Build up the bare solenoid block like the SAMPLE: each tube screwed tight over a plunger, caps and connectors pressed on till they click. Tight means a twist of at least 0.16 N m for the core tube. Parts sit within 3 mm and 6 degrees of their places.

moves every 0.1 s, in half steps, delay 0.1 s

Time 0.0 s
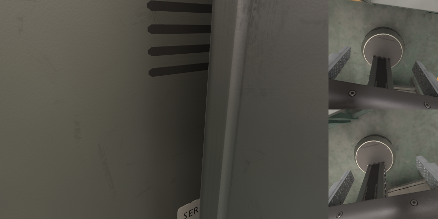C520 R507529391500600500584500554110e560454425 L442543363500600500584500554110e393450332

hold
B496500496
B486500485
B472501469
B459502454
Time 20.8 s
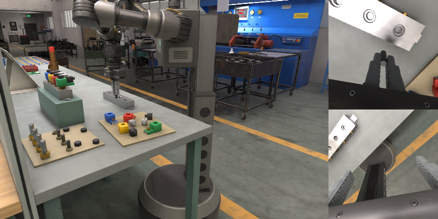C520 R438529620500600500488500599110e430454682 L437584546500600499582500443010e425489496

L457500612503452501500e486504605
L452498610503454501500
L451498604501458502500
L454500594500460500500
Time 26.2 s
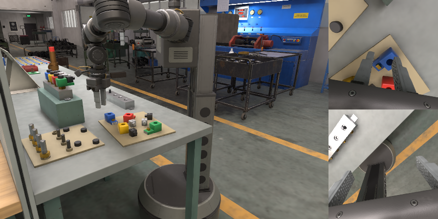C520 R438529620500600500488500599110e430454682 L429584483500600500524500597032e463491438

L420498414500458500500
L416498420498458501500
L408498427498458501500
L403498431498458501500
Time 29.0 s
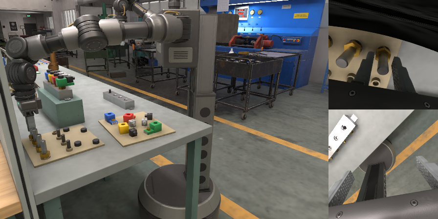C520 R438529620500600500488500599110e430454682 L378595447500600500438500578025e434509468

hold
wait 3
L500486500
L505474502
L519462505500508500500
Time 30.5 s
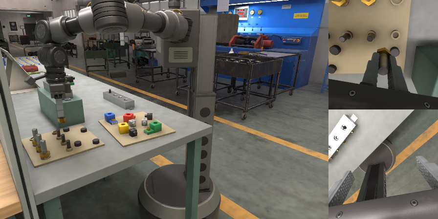C520 R438529620500600500488500599110e430454682 L404582458499600499460500592016e459493440

L590498578501538497500e527494483
L582498586501544497500e510494494
L576496592501550497500e493492505
L564496599501554497500e473488519
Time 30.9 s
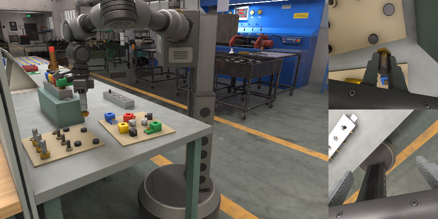C520 R438529620500600500488500599110e430454682 L422581473499600500484500599016e465490437

L555496605501554497500
L545498611499554498500
L535498615499556498500
L525498617501554497500
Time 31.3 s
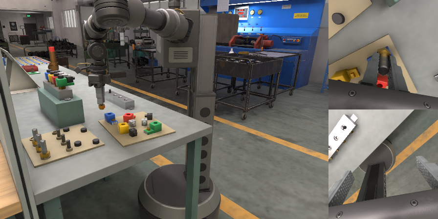C520 R438529620500600500488500599110e430454682 L433580493499600500520501598016e458488443

L517498618501550497500e415488594
L509496619502546499500e418486606
L500496618500542500500
L494496619500536500500
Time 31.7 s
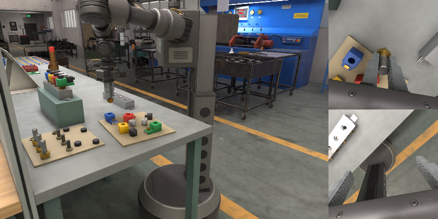C520 R438529620500600500488500599110e430454682 L437580515500600500552500585016e441486461

L487498617500530500500
L482496615502522499500
L479496614502514499500e463494612
L475496614
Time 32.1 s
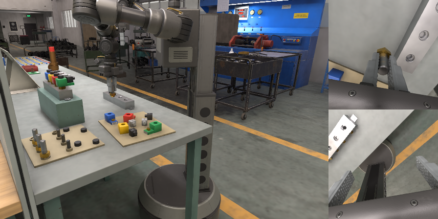C520 R438529620500600500488500599110e430454682 L434579541500600500570500572016e427486489

L470496613
L466496613501496502500
L463496612501492502500
L464498603501488502500
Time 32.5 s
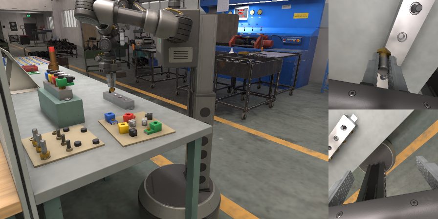C520 R438529620500600500488500599110e430454682 L429579561500600500570500571016e424486505

L466498591501486502500e500502586
L471498568501486502500e503500566
L481498544500490500500e503502544
L490500519500494500500e501502519
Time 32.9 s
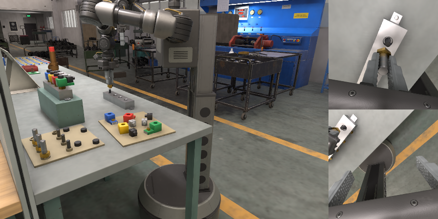C520 R438529621500600500488500599110e430454682 L422579580500600500563501577016e424487525

hold
hold
hold
hold
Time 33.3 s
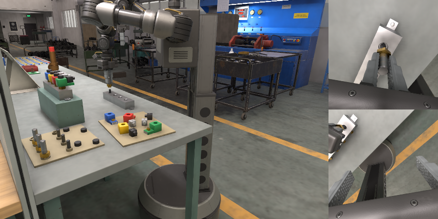C520 R438529620500600500488500599110e430454682 L421579582500600500562500578016e424487526

L502506499
L502514499
L502518499
L500516500
